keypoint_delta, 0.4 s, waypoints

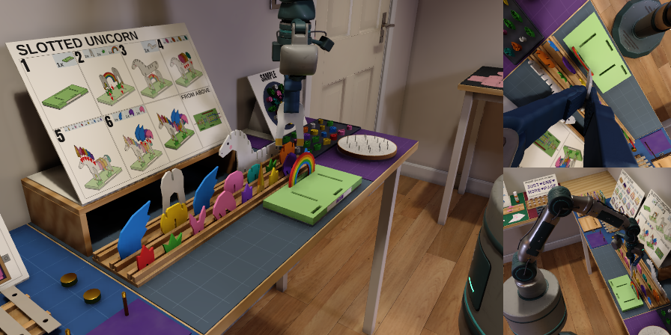R 86 262 893, -1 100 0, 0 0 -100, 3. Base. Camera 471, 0 41 91, 100 0 0

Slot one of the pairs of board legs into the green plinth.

R595518530508500490492500502 B500500500
